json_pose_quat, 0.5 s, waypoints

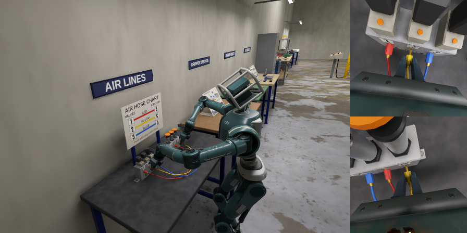R 453 -226 923, 36 -17 -92, -40 -92 1, 15. L 610 132 921, 42 -18 -89, -40 -91 -1, 15. Base. Camera 252 1191 1726, 16 -92 -36, -99 -15 -5
{"right": {"position": [0.453, -0.226, 0.923], "rotation": [0.049, 0.959, -0.198, 0.198], "gripper": 0.015}, "left": {"position": [0.610, 0.132, 0.921], "rotation": [0.046, 0.951, -0.201, 0.232], "gripper": 0.015}, "base": [0.000, 0.000, 0.000]}

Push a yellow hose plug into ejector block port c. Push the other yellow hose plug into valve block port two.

{"right": {"position": [0.461, -0.229, 0.923], "rotation": [0.046, 0.958, -0.200, 0.199], "gripper": 0.000}, "left": {"position": [0.618, 0.129, 0.922], "rotation": [0.048, 0.950, -0.201, 0.235], "gripper": 0.000}}
